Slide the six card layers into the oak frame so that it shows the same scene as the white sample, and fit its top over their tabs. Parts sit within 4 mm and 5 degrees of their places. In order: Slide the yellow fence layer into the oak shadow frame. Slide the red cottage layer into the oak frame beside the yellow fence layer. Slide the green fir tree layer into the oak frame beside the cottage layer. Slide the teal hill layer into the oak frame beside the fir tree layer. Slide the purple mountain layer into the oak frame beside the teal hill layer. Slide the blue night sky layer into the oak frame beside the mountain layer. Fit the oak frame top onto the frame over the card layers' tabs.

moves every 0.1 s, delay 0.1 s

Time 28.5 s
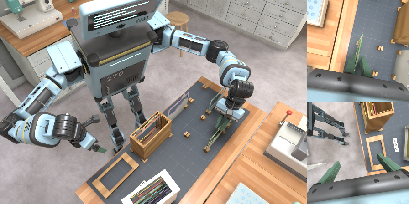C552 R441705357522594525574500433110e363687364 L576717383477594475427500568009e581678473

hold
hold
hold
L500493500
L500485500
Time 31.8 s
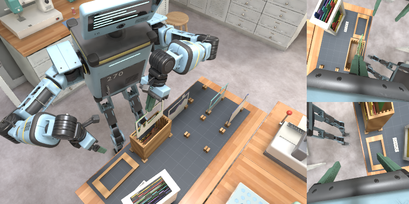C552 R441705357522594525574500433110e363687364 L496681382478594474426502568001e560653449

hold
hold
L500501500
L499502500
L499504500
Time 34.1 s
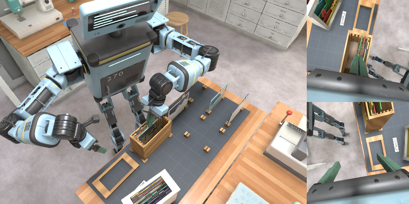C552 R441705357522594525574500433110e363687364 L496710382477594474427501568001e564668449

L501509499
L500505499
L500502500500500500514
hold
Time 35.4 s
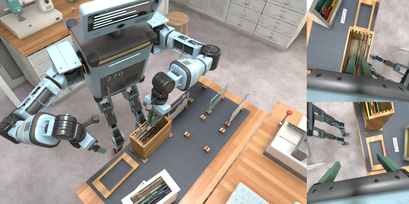C552 R441705357522594525574500433110e363687364 L500708385477594474427501568015e566669451

L540494527501500499503e526497535
L544499528e527500540
L544500528e525503542
L543501528e522505543
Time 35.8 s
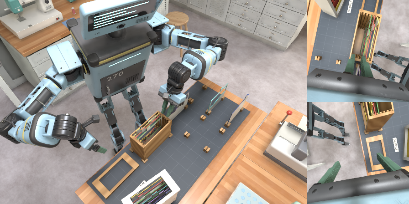C552 R441705357522594525574500433110e363687364 L517706396478594474427501568018e577668466

L544500528
L543501528
L543501528501500500503
L544501528
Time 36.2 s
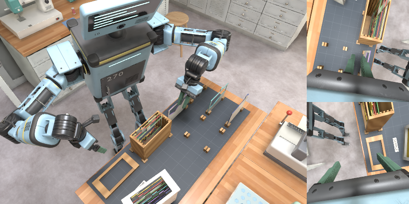C552 R441705357522594525574500433110e363688364 L536706408478594475427501568019e586670485

L544501528
L543500528500500499500e504501542
L543500528e501498539
L544501528
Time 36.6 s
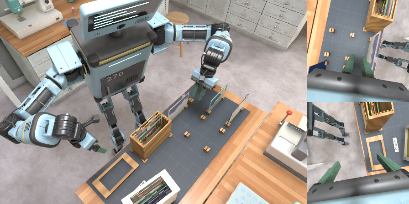C552 R441705357522594525574500433110e363688364 L555706421478594475427501568021e589672504

L544501528501500499503
L544501528
L543501527501500500504
L541501526
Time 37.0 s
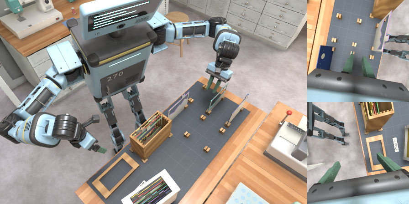C552 R441705357522594525574500433110e363687364 L574707433478595476427501568026e588673520

L537500524
L530500519500500499500
L522501514
L512505507
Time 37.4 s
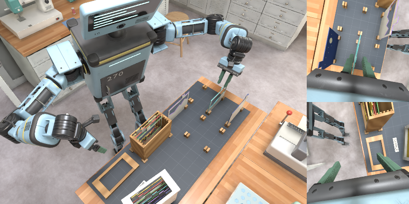C552 R441705357522594525574500433110e363687364 L589707442478595476427500568026e586674528

L503508502
L500507500
L500504499
hold
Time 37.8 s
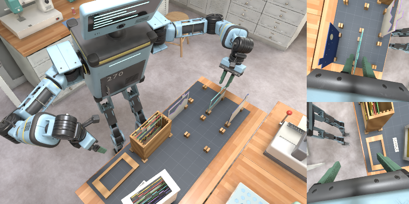C552 R441705357522594525574500433110e363687364 L591709443479595476427501568026e586674530

hold
hold
L498505500
L497510500501499500500
L499513500
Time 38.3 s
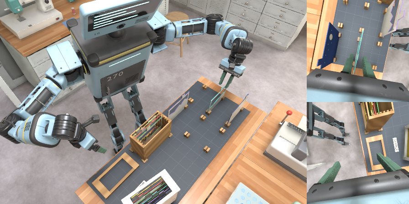C552 R441705357522594525574500433110e363687364 L590711443479595476427500568026e586675530

L500513500
L500512500
L500508500
L500504500
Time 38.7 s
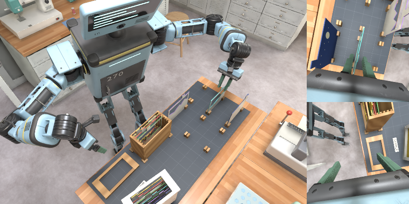C552 R441705357522594525574500433110e363687364 L590716443479595477426500568026e586676531

hold
hold
L500500500500500500474
hold
hold
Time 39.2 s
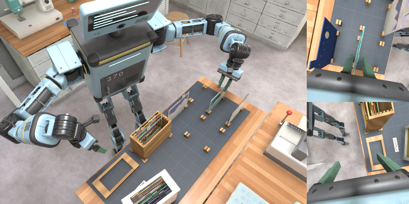C552 R441705357522594525574500433110e363687364 L590717443479595477426500568020e586676531

hold
hold
hold
L500493500
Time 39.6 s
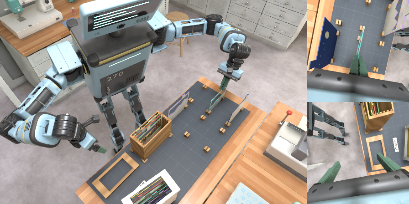C552 R441705357522594525574500433110e363687364 L590717443479595477426500568001e586676531

L500485500
L500474500
L499464500e502489493
L497454498e502486491
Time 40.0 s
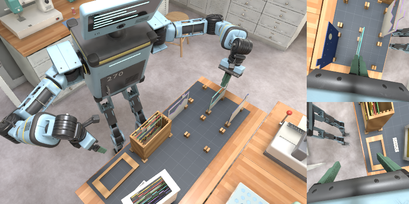C552 R441705357522594525574500433110e363687364 L590708443479595477426500568001e586675530

L493448496
L486448491
L478453486
L469460479
